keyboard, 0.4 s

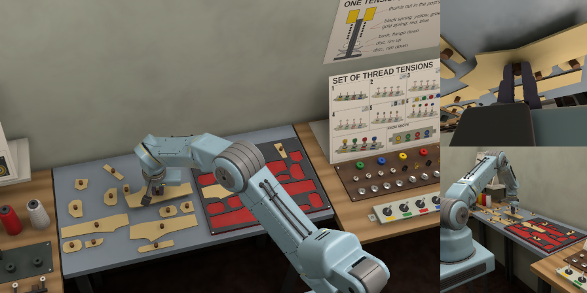R -129 1298 864, 0 100 0, 100 0 4, 10. Base. Camera 1343, 4 78 63, 100 -5 0

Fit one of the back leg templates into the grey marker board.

> d78 r13 w7 x10
